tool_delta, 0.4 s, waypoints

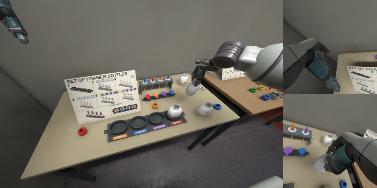R 365 375 516, 0 100 1, 24 -1 97, 32, tips 22 30 153, 34 82 155, 9 82 154. L -431 78 390, 0 100 -2, 72 -1 -70, 119, tips 21 14 152, 30 -130 154, 6 -130 154. Base. Head -14 44. Camera 580, 0 69 72, 100 0 0

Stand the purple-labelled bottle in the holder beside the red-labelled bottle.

R600396449501500524485t501513497i499493498m500494498 L500500500 B500500500
